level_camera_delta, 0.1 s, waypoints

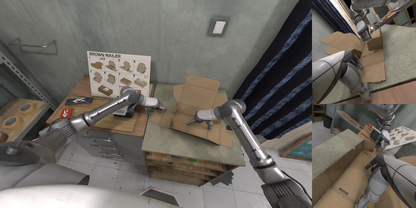R 252 658 377, 0 100 1, -95 0 31, 74, tips 9 -11 132, 16 112 134, 7 47 80, -11 43 72. L 1 663 475, 23 97 1, -97 23 -6, 30, tips 15 -19 121, 17 -82 124, 6 -47 81, -11 -43 72. Base. Head 15 50. Camera 1540, 0 77 64, 100 0 0

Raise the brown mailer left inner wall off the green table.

R502514497498499499485t501505501i502486504m500500500r500500499 L510504497500500500501t500500501i500500500r499500500 B500500500 E498499
